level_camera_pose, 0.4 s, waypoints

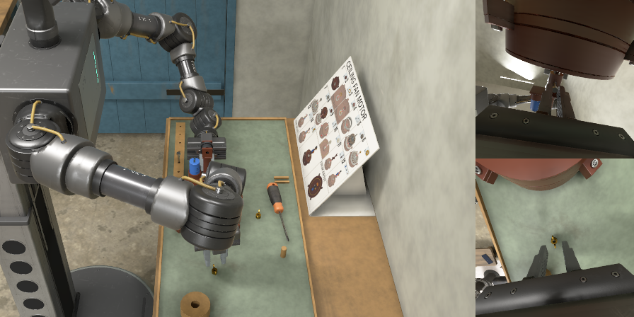R -13 1229 932, 0 100 0, 97 0 22, 29. L -43 1161 1176, 5 0 -100, 100 0 5, 11. Base. Camera 1294, 2 69 73, 100 -4 0
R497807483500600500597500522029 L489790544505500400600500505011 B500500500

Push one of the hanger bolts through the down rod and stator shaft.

R497807483500600500598500522029 L489790541505500400600500505000
